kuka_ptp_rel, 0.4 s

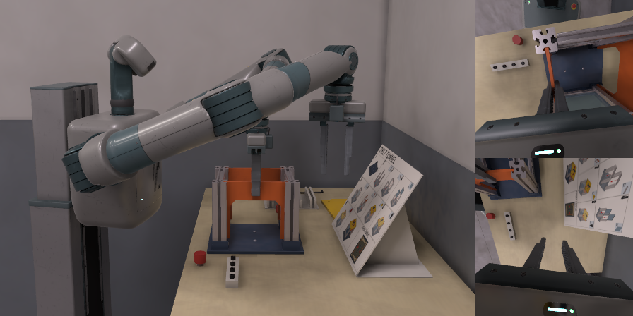R joints 113 21 -89 78 -70 103 -31, 644 -99 278, 0 0 -100, 100 1 0, 42. L joints 123 24 -102 125 116 -76 -73, 420 52 173, 0 0 -100, -21 98 0, 5. Torso joints 554. Base. Camera 720 -1487 580, -22 96 -20, 97 22 0

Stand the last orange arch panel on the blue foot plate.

L: PTP_REL {A1 0.10, A2 -0.07, A3 0.12, A4 -0.05, A5 0.04, A6 -0.10, A7 0.08}
L: GRIP(30.2)
